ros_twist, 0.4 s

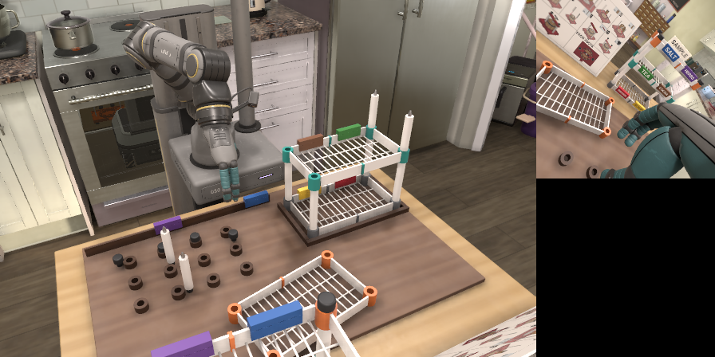R 527 -113 201, 0 0 -100, 96 -27 0, 39, tips 13 13 104, 20 65 106, 5 65 105. Base. Camera 1136 -308 663, -75 33 -57, 43 90 -3

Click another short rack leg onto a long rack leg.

twist: {linear: {x: 0.052, y: -0.195, z: -0.094}, angular: {x: 0.01, y: 0.00, z: -0.24}}
gripper: {position: 0.039}
thumb: {thumb_x: 0.000, thumb_y: 0.000, thumb_z: 0.000}
index: {index_x: 0.000, index_y: 0.000, index_z: 0.000}
middle: {middle_x: 0.000, middle_y: 0.000, middle_z: 0.000}
cmd_vel: {linear: {x: 0.000, y: 0.000}, angular: {z: 0.000}}
